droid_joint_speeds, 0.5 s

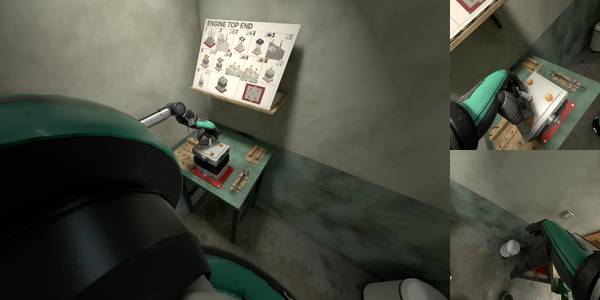R joints 25 69 24 112 74 -107 13, 378 -439 533, 0 0 -100, 100 0 0, 96, tips 15 -12 123, 21 106 124, 4 106 125, -13 107 122, -28 104 102. L joints -27 60 25 100 84 -57 -21, 392 460 207, -3 -15 -99, -97 24 -1, 12, tips 18 -28 106, 18 -66 108, 6 -44 74, -10 -40 66, -21 -39 60. Torso joints 444. Base. Head 43 45. Camera 60 55 680, 52 48 -71, 68 -73 0

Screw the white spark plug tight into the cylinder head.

[0.00, 0.00, 0.01, 0.00, 0.00, 0.00, 0.00, 0.00, 0.000, 0.000, 0.000, 0.000, 0.000, 0.000, 0.000, 0.000, 0.000, 0.000, 0.000, 0.000, 0.000, 0.000, 0.000, -0.07, -0.07, 0.03, 0.09, -0.24, 0.09, 0.38, 0.87, 0.000, 0.000, 0.000, 0.000, 0.000, 0.000, 0.000, 0.000, 0.000, 0.000, 0.000, 0.000, 0.000, 0.000, 0.000, 0.000, 0.000, 0.000, 0.000, 0.00, 0.00]
